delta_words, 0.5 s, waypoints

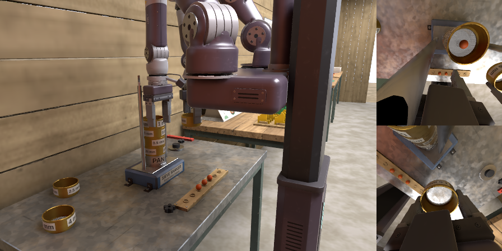R 12 239 1064, 0 100 0, -41 0 91, 81. L -101 212 905, 0 100 0, 60 0 80, 64. Base. Camera 1210, 0 24 97, 100 2 0

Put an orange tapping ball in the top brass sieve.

R left 47 up 55 near 81 tipaway 0 close 12 L left 74 down 52 near 70 cw 16 open 30 B500500500
